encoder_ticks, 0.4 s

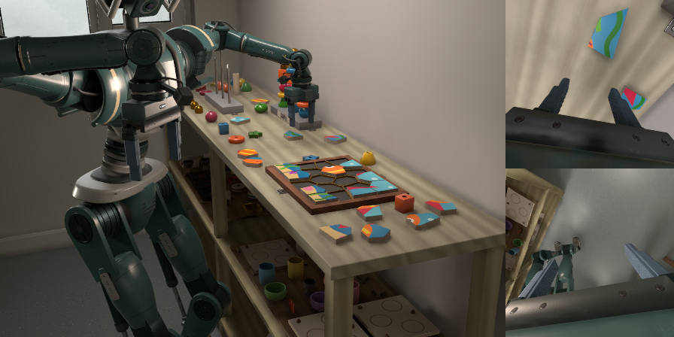R joints -9 109 20 113 -68 92 -152, 357 -394 260, 0 0 -100, 0 -100 0, 110. L joints 76 111 -91 103 -88 75 -42, 248 587 81, 1 -1 -100, 55 83 0, 65. Torso joints 432. Base. Camera 962 -1209 597, -42 84 -33, 90 44 -3
1950,3290,2280,3333,1272,3100,323,110,2916,3306,1012,3215,1048,2902,1570,65,432,0,0,2048

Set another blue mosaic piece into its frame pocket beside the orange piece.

1949,3290,2280,3333,1272,3100,323,110,2895,3343,946,3148,1075,2826,1477,65,431,0,0,2048
